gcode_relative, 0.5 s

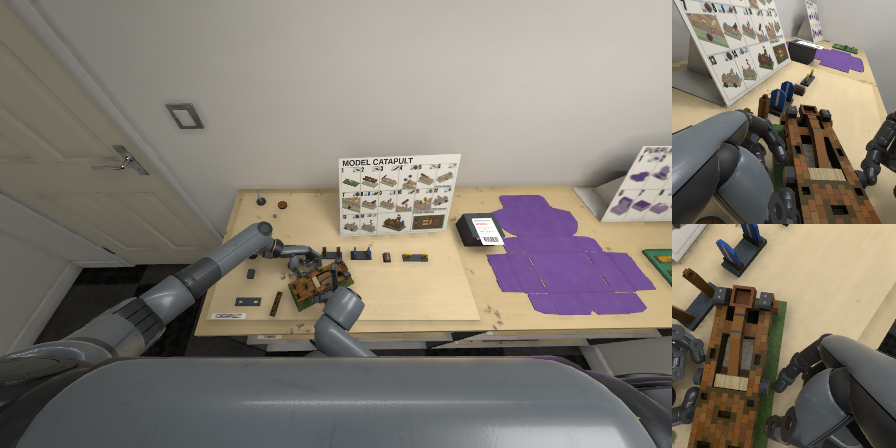R 315 46 65, 19 72 -67, 15 -69 -70, 14, tips 17 25 124, 25 68 125, 6 44 75, -13 40 67. L 415 83 40, -57 -43 -69, -64 77 5, 14, tips 17 -25 108, 26 -68 109, 6 -44 75, -13 -40 67. Base. Head 0 56. Camera 121 0 774, 56 0 -83, 0 -100 0

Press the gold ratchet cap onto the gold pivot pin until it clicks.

T2 G91 G1 X0.0 Y0.0 Z0.0 A0.0 B0.0 C0.0 S5.8
T2 M100 (thumb) -0.7 -3.7 0.1
T2 M100 (index) -1.0 8.7 -0.3
